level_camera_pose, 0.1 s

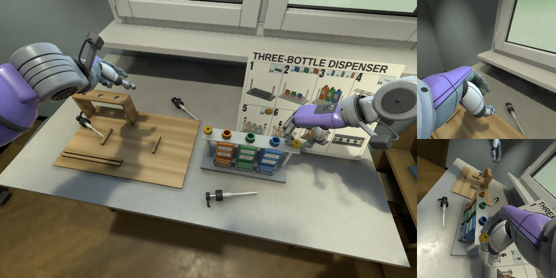R 233 418 289, 0 100 0, -83 0 55, 18, tips 14 29 124, 24 62 126, 7 62 126, -10 43 56. L -221 329 426, 46 78 42, 67 0 -74, 34, tips 15 -22 125, 24 -71 125, 7 -71 125, -10 -40 66. Base. Head 3 54. Camera 572, 0 81 58, 100 0 0
R558604322500600500417500555018t500500500i500500500m500500500r500500500 L445582357546578542567500426034t500500500i500500500m500500500r500500500 B500500500 E500500

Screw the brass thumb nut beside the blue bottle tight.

R558605322500600500434500575003t502514496i498492498m499493497 E500499
